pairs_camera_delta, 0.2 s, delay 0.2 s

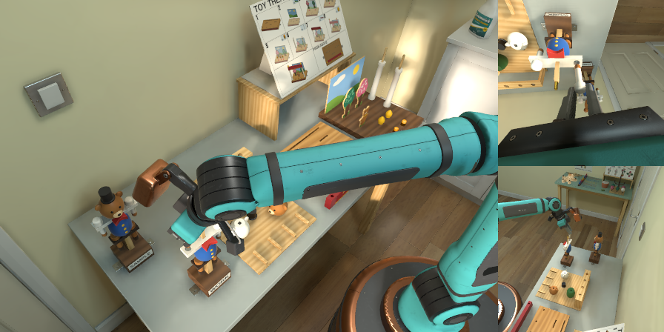R -133 126 713, -44 42 79, -49 63 -60, 19. Camera 875, 0 -69 -73

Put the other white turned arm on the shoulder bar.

position x=+0 y=+14 z=+17 grip=-19
